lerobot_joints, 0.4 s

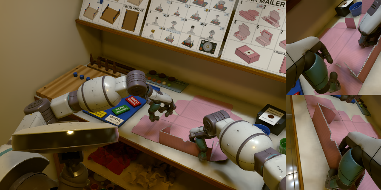R joints 135 46 -106 102 90 -52 9, 766 -125 826, -10 -12 -99, 67 73 -15, 26, tips 25 26 133, 25 90 135, 8 54 93. L joints 107 40 -59 106 60 -79 32, 801 83 913, 1 -1 -100, -90 43 -2, 17, tips 24 -32 133, 26 -84 135, 8 -54 92. Torso joints 283. Base. Camera -222 -468 1852, 69 44 -57, 54 -84 0
{"right_j1.pos": 135.3, "right_j2.pos": 46.2, "right_j3.pos": -105.9, "right_j4.pos": 102.5, "right_j5.pos": 89.9, "right_j6.pos": -51.9, "right_j7.pos": 9.3, "right_grip.pos": 22, "right_thumb_x.pos": 25.1, "right_thumb_y.pos": 25.8, "right_thumb_z.pos": 133.1, "right_index_x.pos": 24.7, "right_index_y.pos": 90.3, "right_index_z.pos": 134.7, "right_middle_x.pos": 8.3, "right_middle_y.pos": 54.1, "right_middle_z.pos": 92.7, "left_j1.pos": 106.6, "left_j2.pos": 39.9, "left_j3.pos": -59.2, "left_j4.pos": 105.8, "left_j5.pos": 59.5, "left_j6.pos": -79.0, "left_j7.pos": 32.4, "left_grip.pos": 14, "left_thumb_x.pos": 24.1, "left_thumb_y.pos": -32.2, "left_thumb_z.pos": 132.9, "left_index_x.pos": 25.9, "left_index_y.pos": -84.0, "left_index_z.pos": 134.7, "left_middle_x.pos": 8.5, "left_middle_y.pos": -54.2, "left_middle_z.pos": 92.5, "t1.pos": 282.7, "forward.pos": 0.0, "left.pos": 0.0, "turn_left.pos": 0.0}

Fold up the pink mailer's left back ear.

{"right_j1.pos": 134.5, "right_j2.pos": 44.5, "right_j3.pos": -106.9, "right_j4.pos": 100.4, "right_j5.pos": 91.1, "right_j6.pos": -53.8, "right_j7.pos": 7.1, "right_grip.pos": 23, "right_thumb_x.pos": 19.8, "right_thumb_y.pos": 30.0, "right_thumb_z.pos": 130.1, "right_index_x.pos": 23.7, "right_index_y.pos": 99.5, "right_index_z.pos": 141.7, "right_middle_x.pos": 8.3, "right_middle_y.pos": 54.1, "right_middle_z.pos": 91.9, "left_j1.pos": 105.2, "left_j2.pos": 40.2, "left_j3.pos": -56.7, "left_j4.pos": 95.2, "left_j5.pos": 73.2, "left_j6.pos": -71.0, "left_j7.pos": 4.0, "left_grip.pos": 14, "left_thumb_x.pos": 24.3, "left_thumb_y.pos": -31.7, "left_thumb_z.pos": 132.9, "left_index_x.pos": 25.5, "left_index_y.pos": -84.1, "left_index_z.pos": 134.6, "left_middle_x.pos": 8.5, "left_middle_y.pos": -54.1, "left_middle_z.pos": 92.1, "t1.pos": 282.0, "forward.pos": 0.0, "left.pos": 0.1, "turn_left.pos": 0.0}
